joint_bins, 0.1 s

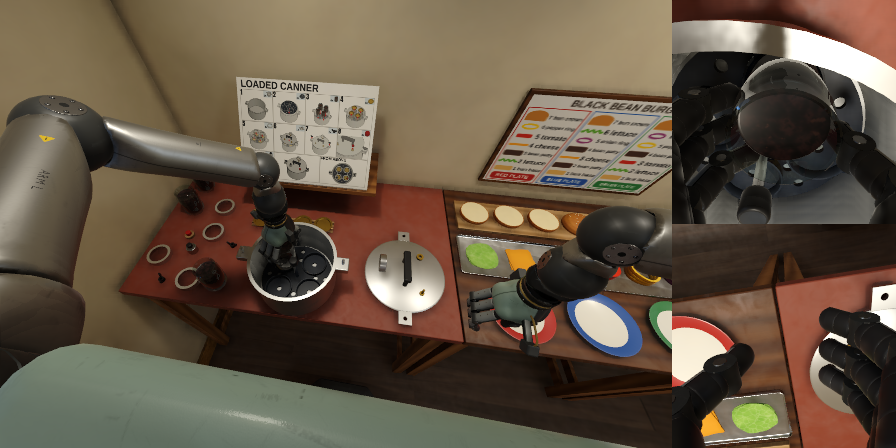R joints 108 65 -126 136 -70 -9 70, 354 -297 1009, 1 1 -100, 6 100 1, 45, tips 0 -30 145, 23 32 147, 0 32 147, -23 33 147. L joints 93 36 -125 97 -57 -2 -59, 507 230 910, 0 0 -100, 87 -49 -1, 60, tips 0 39 145, 23 -38 146, 0 -39 147, -23 -24 145. Torso joints 867. Base. Camera 129 11 1586, 59 10 -80, 16 -99 0

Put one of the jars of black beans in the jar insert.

128 128 128 128 128 128 128 92 128 128 128 128 128 128 128 128 128 128 128 128 128 128 128 128 128 128 128 118 128 141 130 128 118 129 128 118 129 128 125 129 128 128 128 128
